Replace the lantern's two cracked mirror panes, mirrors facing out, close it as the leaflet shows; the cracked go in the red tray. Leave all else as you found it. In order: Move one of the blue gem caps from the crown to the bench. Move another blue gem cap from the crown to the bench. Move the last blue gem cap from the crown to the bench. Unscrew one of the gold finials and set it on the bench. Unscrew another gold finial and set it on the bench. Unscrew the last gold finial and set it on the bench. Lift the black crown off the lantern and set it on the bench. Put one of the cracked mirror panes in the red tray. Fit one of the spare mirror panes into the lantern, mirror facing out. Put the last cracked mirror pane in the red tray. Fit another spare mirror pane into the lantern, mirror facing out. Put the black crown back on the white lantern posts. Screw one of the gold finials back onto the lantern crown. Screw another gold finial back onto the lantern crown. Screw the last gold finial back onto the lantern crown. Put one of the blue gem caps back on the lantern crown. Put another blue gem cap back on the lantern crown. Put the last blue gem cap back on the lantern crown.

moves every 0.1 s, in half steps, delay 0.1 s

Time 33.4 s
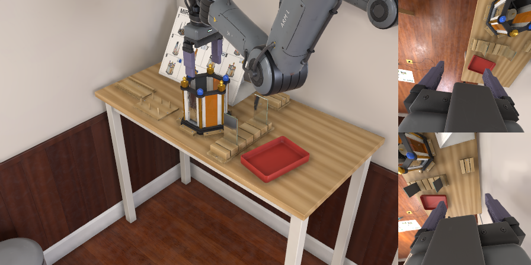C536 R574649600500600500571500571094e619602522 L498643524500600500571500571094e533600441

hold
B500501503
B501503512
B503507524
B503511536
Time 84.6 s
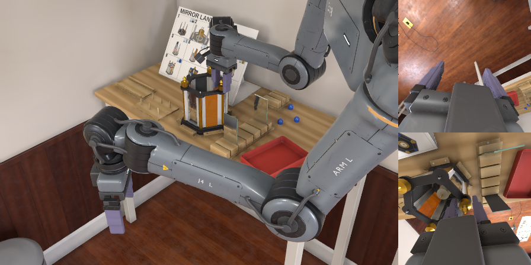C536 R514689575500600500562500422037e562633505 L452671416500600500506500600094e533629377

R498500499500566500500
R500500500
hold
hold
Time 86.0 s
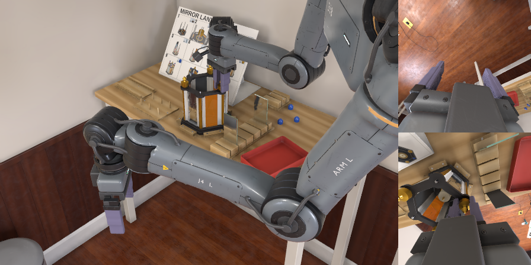C536 R514689575500600500568500426025e562633504 L452671416500600500506500600094e533629377

R500500500500384500500
R499500502500384500500
R499500502500384500500
R499500502500384500500
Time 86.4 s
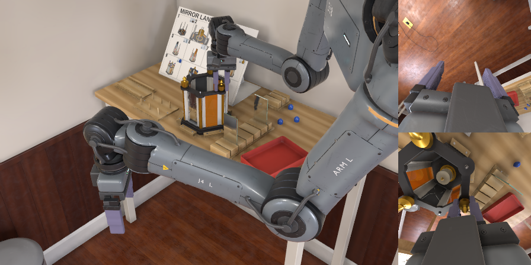C536 R514689575500600500600500507025e563634500 L452671416500600500506500600094e533629377

R499500502500384500500
R499500502500384500500
R499500502500384500500
R499500502500384500500
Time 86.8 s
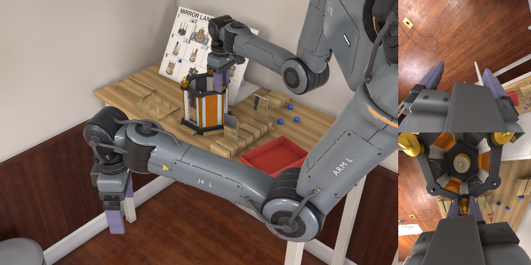C536 R514689575500600500557500582025e563634499 L452671416500600500506500600094e533629377

R497500501500384500500
R498500499500384500500
R498500499500384500500
R500500500500384500500
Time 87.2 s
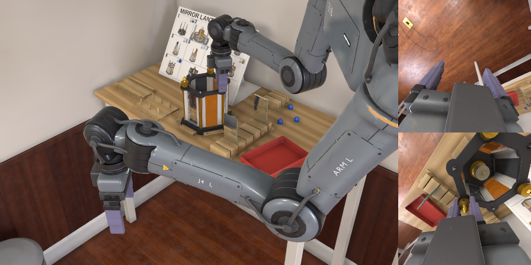C536 R514689575500600500472500596025e561634499 L452671416500600500506500600094e533629377

R500500500500384500500
R500500500500384500500
R500500500500392500512
R500500500500434500500
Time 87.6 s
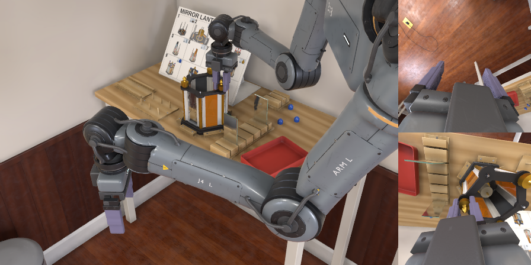C536 R514689575500600500407500537025e558633501 L452671416500600500506500600094e533629377

R500500500500478500500
hold
hold
hold
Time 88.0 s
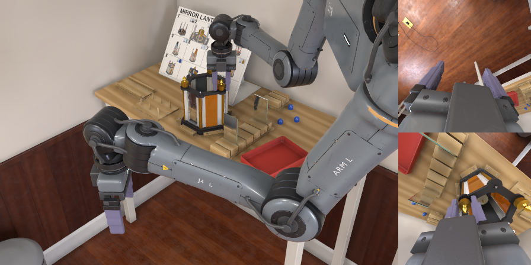C536 R514689575500600500400500508037e557633503 L452671416500600500506500600094e533629377

R500498500500508500500
R500500500500550500500
R498500499500594500500
R501500498500614500500
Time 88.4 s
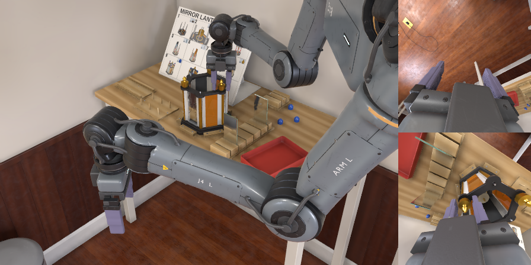C536 R514689575500600500403500525037e557633502 L452671416500600500506500600094e533629377

R500500500500616500500
R500500500500616500500
R500500500500616500500
R500502500500616500500
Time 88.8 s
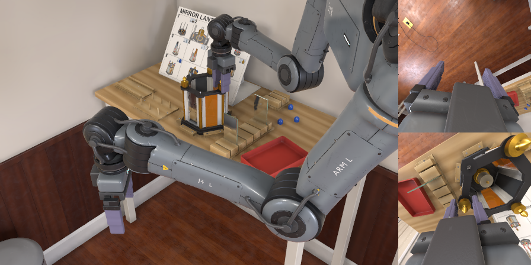C536 R514689575500600500458500591037e560634499 L452671416500600500506500600094e533629377

R500500500500614500500
R500500500500614500500
R500500500501616498500
R500500500501616498500
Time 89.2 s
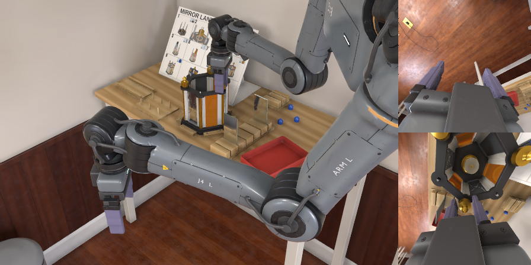C536 R514689575500600500544500590037e562634498 L452671416500600500506500600094e533629377

R500500500500616500500
R500500500500616500500
R499500502500616500500
R499500502500616500500
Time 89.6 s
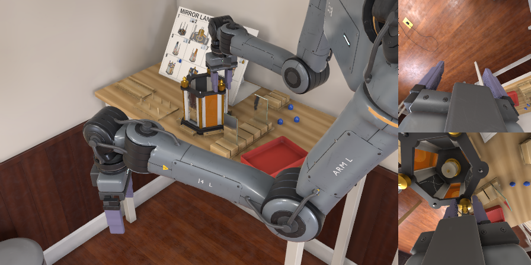C536 R514689575500600500598500521037e563634500 L452671416500600500506500600094e533629377

R500500500500616500500
R500500500500614500500
R500500500501614498500
R500500500501616498500
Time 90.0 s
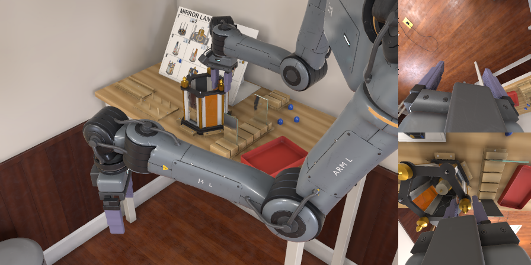C536 R514689575500600500578500437037e562634503 L452671416500600500506500600094e533629377

R500498500500608500463
R500500500500566500500e489494519
R500500500500522500500
hold
